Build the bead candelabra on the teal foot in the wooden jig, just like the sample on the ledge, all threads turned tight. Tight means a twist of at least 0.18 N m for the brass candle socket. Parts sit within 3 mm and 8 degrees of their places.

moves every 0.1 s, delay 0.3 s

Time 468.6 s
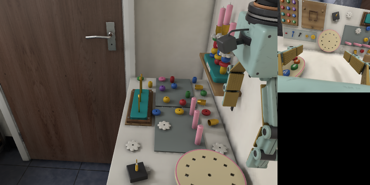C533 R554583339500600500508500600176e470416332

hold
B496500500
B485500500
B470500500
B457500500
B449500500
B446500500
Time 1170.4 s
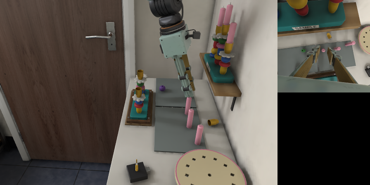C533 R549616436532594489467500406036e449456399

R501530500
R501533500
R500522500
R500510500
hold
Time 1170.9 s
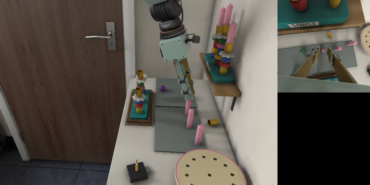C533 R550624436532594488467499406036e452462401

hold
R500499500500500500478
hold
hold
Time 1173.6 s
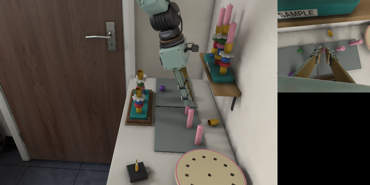C533 R550628436532594488467500406018e453464401

R500500500
hold
hold
hold
hold
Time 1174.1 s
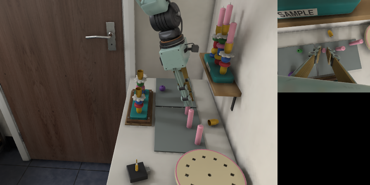C533 R550628436532594488467500406030e453464401

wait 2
R500483500
R500468500500500500506
R499467500
R500480501
R500493500
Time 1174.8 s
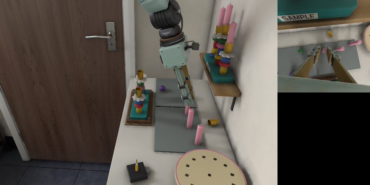C533 R549621436533594489467500406030e451460400

hold
R500500500
hold
hold
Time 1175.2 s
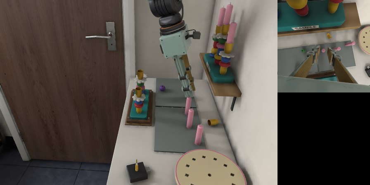C533 R549616436532594489467500406036e449456399

hold
R500516500
R500530500
R501533501
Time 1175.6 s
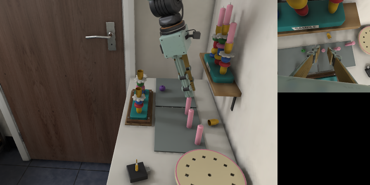C533 R549616436532594489467500406036e449456399

R500522500
R500510500
hold
hold
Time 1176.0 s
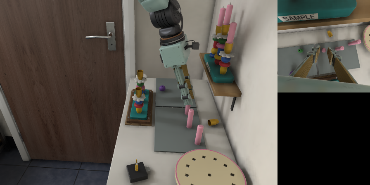C533 R549627436532594488467499406036e452463401

R500499500501500500478
hold
hold
hold
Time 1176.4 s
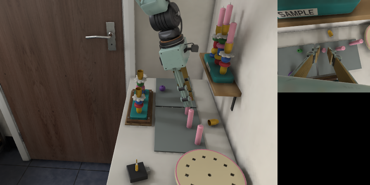C533 R549628436532594489467500406036e453464401

hold
hold
hold
R500500500500500500493
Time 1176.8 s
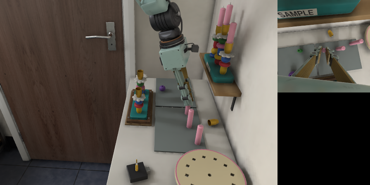C533 R549628436532594489467500406018e453464401

R500500500500500500504
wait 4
R500491500
R500484500
R499490500
R500504500
R501512500
R500510500
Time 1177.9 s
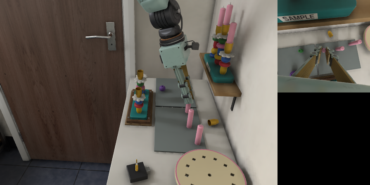C533 R549624436532594489467501406018e451461400

R500506500
hold
hold
hold
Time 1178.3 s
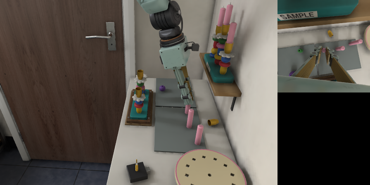C533 R549628436532594489467500406018e453464401

R500501500500500500511
R500500500
hold
R500500500
hold
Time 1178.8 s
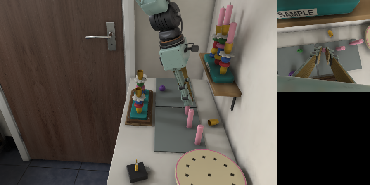C533 R549628436532594489467500406019e453464401

hold
hold
hold
hold
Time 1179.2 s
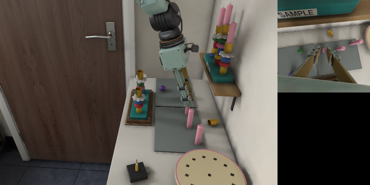C533 R549628436532594489467500406030e453464401

hold
R500483500
R500468500500500500506
R499467500
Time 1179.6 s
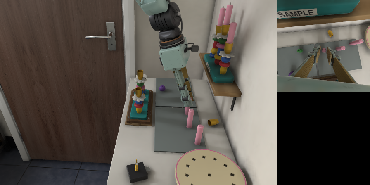C533 R549628436532594489467500406030e453464401

R500481500
R500493500499501501500
hold
hold
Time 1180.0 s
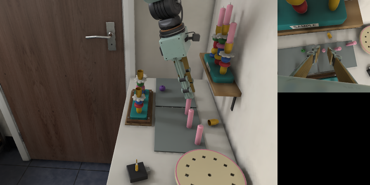C533 R549617436532594489467501406036e449457399

hold
R500499500
hold
hold
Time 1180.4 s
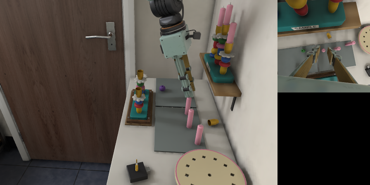C533 R549616436532594488466500406036e449457399

hold
R500516500
R500530500
R501533500
R500522500
R500510500
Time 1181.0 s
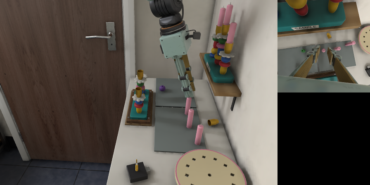C533 R549620436532594488466500406036e451460400

hold
hold
R500499500500500500478
hold
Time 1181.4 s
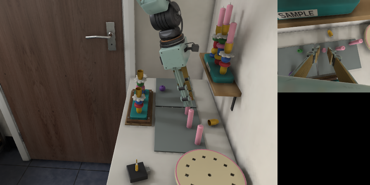C533 R549628436532594488466500406036e453464401

hold
hold
hold
hold
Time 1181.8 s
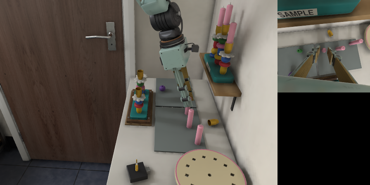C533 R549628436532594488466500406021e453464401

hold
R500500500500500500493
R500500500500500500504
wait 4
R500491500
R500484500
R499490500
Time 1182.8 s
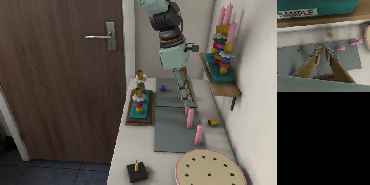C533 R549628436532594488466500406018e453464401

R500504500
R501512500
R500510500
R500507500
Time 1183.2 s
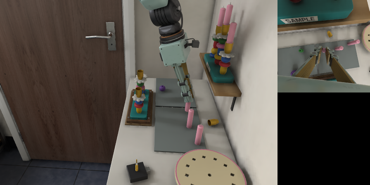C533 R549625436532594488466500406018e452462401

hold
hold
R500500500
R500500500500500500511
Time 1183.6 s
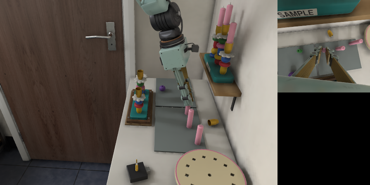C533 R549628436532594488466500406018e453464401

hold
hold
hold
hold
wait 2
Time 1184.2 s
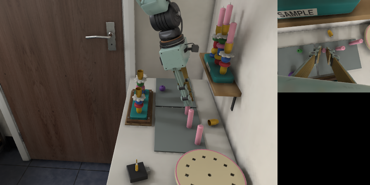C533 R549628436532594488466500406030e453464401

hold
hold
hold
hold
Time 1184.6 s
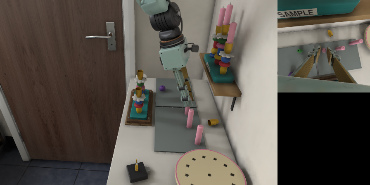C533 R549628436532594488466500406030e453464401

hold
R500483500
R500467500500500500506
R499466500
R500481500
R500494500
R500497500500500500500
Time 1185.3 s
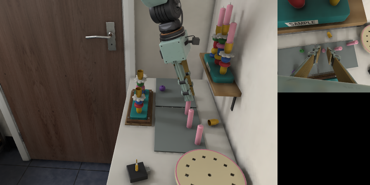C533 R549617436532594489467500406034e449457399

hold
hold
hold
hold
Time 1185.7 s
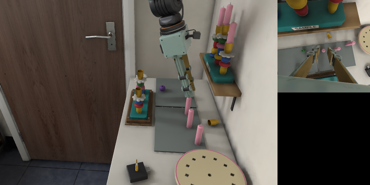C533 R549616436532594489466500406036e449456399

R500515500
R500529500
R501533500
R500523500
R500510500
hold
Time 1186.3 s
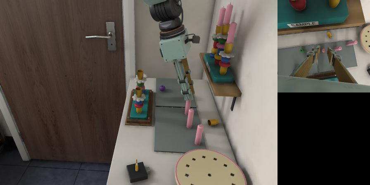C533 R549624436532594488466500406036e452462401

hold
R500500500500500500478
hold
hold
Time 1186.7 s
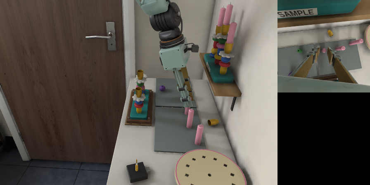C533 R549628436532594488466500406036e453464401

hold
hold
hold
R500500500500500500493
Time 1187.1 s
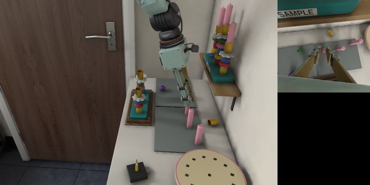C533 R549628436532594488466500406019e453464401

R500500500500500500504
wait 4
R500491500
R500484500
R499490500
R501504500
R502512500
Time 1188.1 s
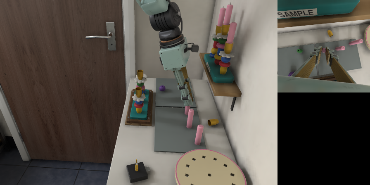C533 R550626436532594488466500406018e452462401

R501510500
R500506500
R499502500
hold
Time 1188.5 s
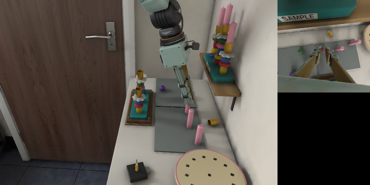C533 R550627436532594488466499406018e453464401

hold
R500500500500500500511
hold
hold
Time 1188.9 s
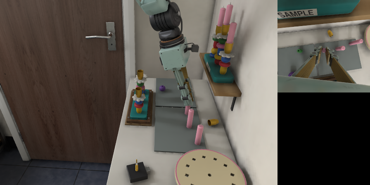C533 R549628436532594488466500406018e453464401

hold
hold
hold
hold
hold
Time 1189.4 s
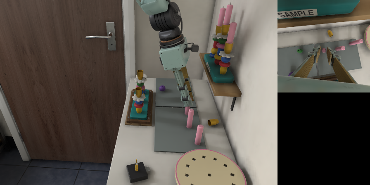C533 R549628436532594488466500406030e453464401

R500483500
R500468500500500500506
R499467500
R500481501
R500493500
hold
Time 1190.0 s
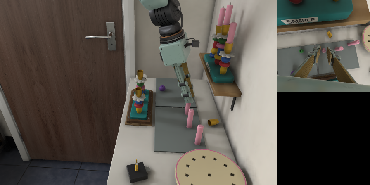C533 R549619436533594489467500406032e449457399

hold
hold
hold
hold
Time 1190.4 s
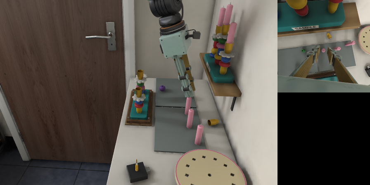C533 R549616436532594488466500406036e449456399

R500515500
R500529500
R501533500
R500522500
R500510500
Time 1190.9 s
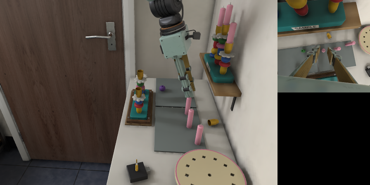C533 R549620436532594488466500406036e451460400

hold
hold
R500499500500500500478
hold
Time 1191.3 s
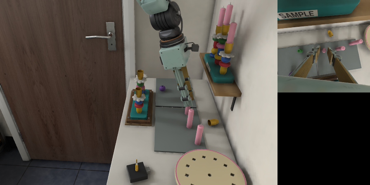C533 R550628436532594488466500406036e453464402

hold
hold
hold
hold
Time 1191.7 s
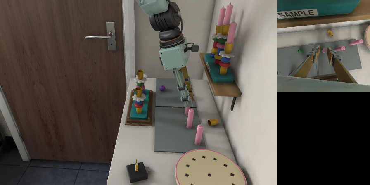C533 R550628436532594488466500406023e453464401

R499500500500500500493
R499500500500500500504
R500500500
hold
hold
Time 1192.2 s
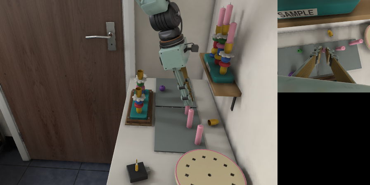C533 R549628436532594488466500406018e453464402

hold
hold
R500491500
R500484500
R499490500
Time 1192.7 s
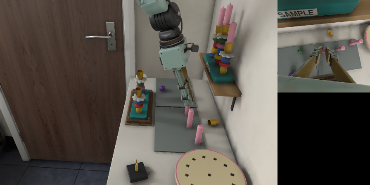C533 R549628436532594488466500406018e453464401

R500504500
R501511500
R501510500
hold
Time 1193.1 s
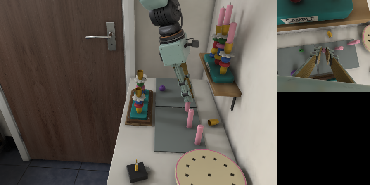C533 R549625436532594488466500406018e452462401

R500503500
hold
hold
R500500500500500500511
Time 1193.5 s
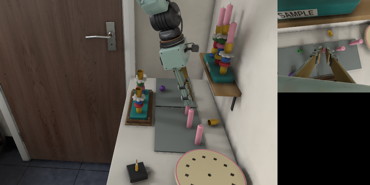C533 R550628436532594488466500406018e453464401

hold
hold
hold
hold
hold
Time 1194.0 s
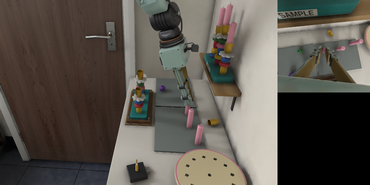C533 R550628436532594488466500406026e453464401

R500483500
R500468500500500500506
R499467500
R499481500
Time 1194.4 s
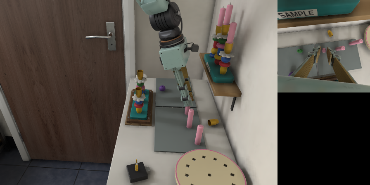C533 R550623436533594488466500406030e452462401

R500493500500500501500
hold
hold
R500501500
